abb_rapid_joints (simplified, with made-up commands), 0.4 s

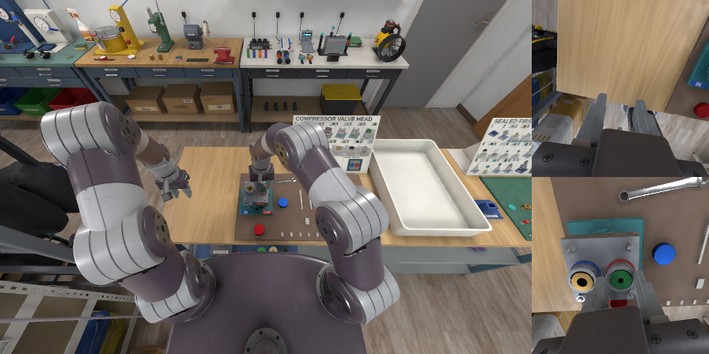R joints -27 38 29 76 0 38 20, 460 19 155, -1 0 -100, 13 -99 0, 37. L joints 22 15 31 103 1 29 -21, 388 320 216, 2 0 -100, 4 -100 0, 37. Torso joints 856. Base. Head 0 55. Camera 15 2 861, 57 0 -82, 0 -100 0
T_ROB_R: MoveAbsJ [-27.4,38.4,28.7,75.5,0.2,37.8,19.7], v10, fine, tool0;
T_ROB_R: g_MoveTo 37.4;
T_ROB_L: MoveAbsJ [22.0,15.4,31.2,103.2,1.0,29.3,-20.5], v10, fine, tool0;
T_ROB_L: g_MoveTo 37.4;
Set_torso [856.2];
Set_base [0.0,0.0,0.0];
Set_head [0.1,55.0];

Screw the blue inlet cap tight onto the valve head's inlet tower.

T_ROB_R: MoveAbsJ [-27.4,38.1,28.6,75.7,0.2,38.1,19.8], v10, fine, tool0;
Set_head [0.0,55.0];
